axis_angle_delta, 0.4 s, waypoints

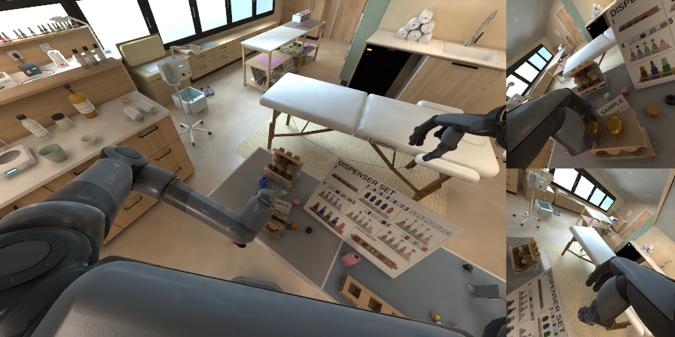R 522 -389 1316, 0 1 -100, 100 9 0, 40, tips 16 19 124, 26 75 124, 6 75 125, -13 40 67. L 406 3 1026, 1 -1 -100, -99 10 -1, 22, tips 17 -27 124, 25 -65 125, 6 -66 125, -13 -40 66. Base. Camera 124 12 1649, 60 10 -79, 17 -99 0

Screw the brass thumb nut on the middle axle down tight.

right position: 0.0 0.0 0.0; gripper: 4.0; thumb: 0.0 0.0 0.0; index: 0.0 0.1 0.0; middle: 0.0 -0.1 -0.1; ring: 0.0 0.0 0.0
left position: -0.1 0.1 -0.1; rotation: 0.00 0.01 -1.00 47.5; gripper: 0.5; thumb: 0.1 -1.4 -0.3; index: -0.1 0.7 -0.2; middle: 0.0 0.6 -0.2; ring: 0.0 0.0 -0.5
